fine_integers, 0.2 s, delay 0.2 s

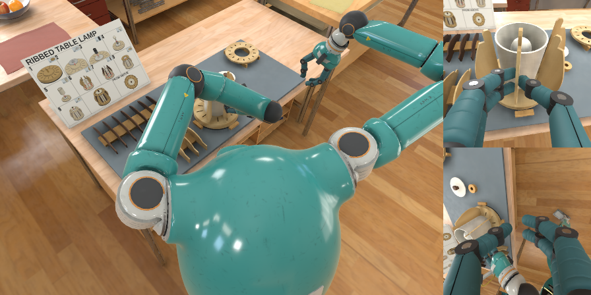R 426 -338 296, 25 20 -95, -82 -49 -31, 13, tips 0 -16 146, 12 15 147, -12 15 147. L 496 -86 169, 80 32 -51, 36 -93 -2, 0, tips 0 8 145, 12 -8 147, -12 -8 146. Base. Camera -249 160 953, 56 -17 -81, -25 -97 2
42606,-33841,29575,-24756,13934,-1727,1316,0,-1555,14565,1152,1473,14719,-1151,1470,14686,49575,-8635,16909,-25221,-4572,-14368,0,0,814,14510,1151,-759,14670,-1152,-806,14628,0,0,0

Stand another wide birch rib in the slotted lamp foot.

42605,-33845,29573,-24755,13936,-1727,1266,0,-1558,14563,1152,1474,14714,-1151,1473,14681,49564,-8630,15180,-25225,-4568,-14372,0,0,718,14462,1151,-661,14622,-1152,-707,14578,13,-15,3
